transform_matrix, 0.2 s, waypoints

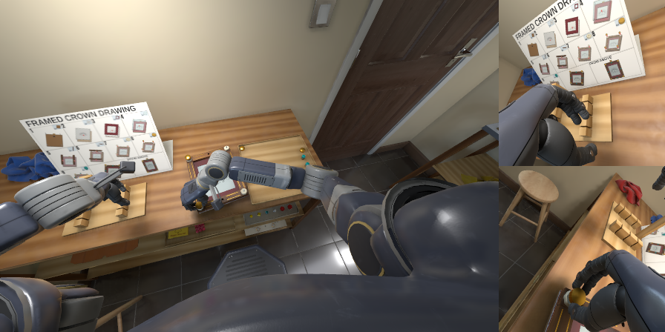R 355 123 858, 0 -1 -100, -5 100 -1, 18, tips 16 30 124, 24 63 125, 7 63 125, -10 42 58, -21 41 52. L 373 311 1000, 0 0 -100, -87 -50 0, 35, tips 15 -22 124, 24 -71 125, 7 -72 125, -10 -40 66, -21 -39 60. Base. Head -13 57. Camera 101 -14 1468, 52 -12 -84, -22 -97 0
right matrix: -0.999 -0.045 0.004 0.355 -0.045 0.999 -0.008 0.123 -0.004 -0.008 -1.000 0.858; gripper: 0.018; thumb: 0.016 0.030 0.124; index: 0.024 0.063 0.125; middle: 0.007 0.063 0.125; ring: -0.010 0.042 0.058; little: -0.021 0.041 0.052
left matrix: 0.501 -0.866 -0.002 0.373 -0.866 -0.501 -0.001 0.311 0.000 0.002 -1.000 1.000; gripper: 0.035; thumb: 0.015 -0.022 0.124; index: 0.024 -0.071 0.125; middle: 0.007 -0.072 0.125; ring: -0.010 -0.040 0.066; little: -0.021 -0.039 0.060
base: 0.000 0.000 0.000
head: -0.227 1.000

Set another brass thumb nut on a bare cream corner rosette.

right matrix: -0.929 0.371 0.002 0.354 0.371 0.929 -0.005 0.124 -0.004 -0.004 -1.000 0.858; gripper: 0.003; thumb: 0.017 0.039 0.122; index: 0.024 0.060 0.124; middle: 0.006 0.060 0.124; ring: -0.010 0.042 0.057; little: -0.022 0.041 0.051
left matrix: 0.501 -0.866 -0.002 0.373 -0.866 -0.501 0.000 0.311 -0.001 0.001 -1.000 1.000; little: -0.021 -0.040 0.059
head: -0.225 0.999
